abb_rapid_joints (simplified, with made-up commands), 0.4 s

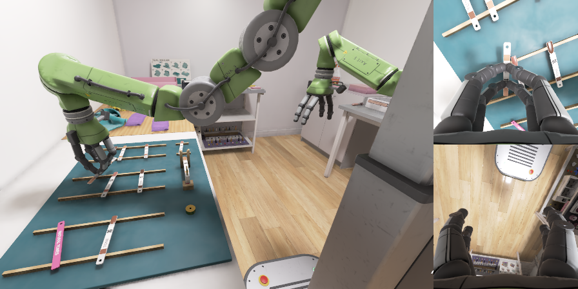R joints -26 -46 74 87 113 156 33, 332 -71 136, 0 0 -100, -28 96 0, 126, tips 18 -74 147, 18 74 147, -18 74 147, -18 -74 147. L joints 78 26 9 70 138 134 122, 218 680 62, 13 -4 -99, -38 -93 -1, 0, tips 18 6 147, 18 -6 147, -18 -6 147, -18 8 147. Torso joints 750. Base. Camera -317 451 370, 88 -18 -44, -19 -98 2
T_ROB_R: MoveAbsJ [-26.3,-46.0,74.2,87.3,113.5,155.7,33.4], v10, fine, tool0;
T_ROB_R: g_MoveTo 126.1;
T_ROB_R: Set_thumb [18.4,-73.8,146.7];
T_ROB_R: Set_index [18.4,73.7,146.7];
T_ROB_R: Set_middle [-18.4,73.7,146.7];
T_ROB_R: Set_ring [-18.4,-73.7,146.7];
T_ROB_L: MoveAbsJ [77.9,25.5,9.4,70.2,138.2,134.0,122.2], v10, fine, tool0;
T_ROB_L: g_MoveTo 0.0;
T_ROB_L: Set_thumb [18.4,5.7,146.8];
T_ROB_L: Set_index [18.4,-6.2,146.7];
T_ROB_L: Set_middle [-18.4,-5.9,147.3];
T_ROB_L: Set_ring [-18.4,8.3,147.2];
Set_torso [749.8];
Set_base [0.0,0.0,0.0];

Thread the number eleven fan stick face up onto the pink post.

T_ROB_R: MoveAbsJ [-26.3,-45.2,72.5,88.0,114.3,154.8,34.3], v20, fine, tool0;
T_ROB_L: MoveAbsJ [74.3,11.0,22.7,76.2,121.4,150.6,67.9], v200, fine, tool0;
T_ROB_L: g_MoveTo 0.2;
T_ROB_L: Set_thumb [18.4,-7.0,140.6];
T_ROB_L: Set_index [18.4,12.2,137.5];
T_ROB_L: Set_middle [-18.4,13.5,137.0];
T_ROB_L: Set_ring [-18.4,-11.4,137.6];
Set_torso [754.9];
Set_base [-0.2,0.0,0.0];
